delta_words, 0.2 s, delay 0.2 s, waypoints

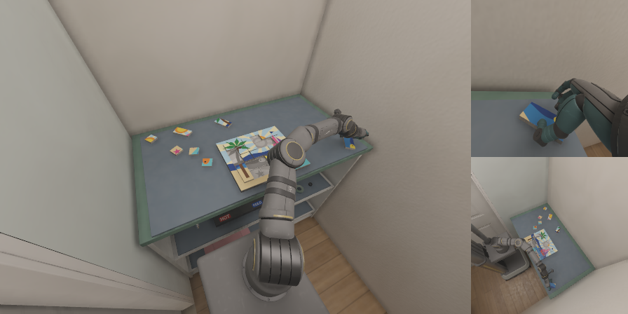R 542 537 610, 22 85 48, 97 -13 -21, 30, tips 13 10 91, 13 69 91, 5 37 62. Base. Camera 584, 0 74 67, 100 0 0

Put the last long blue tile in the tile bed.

R right 3 down 8 away 2 cw 1 close 1t500500500i500500500m500500499 B500500500
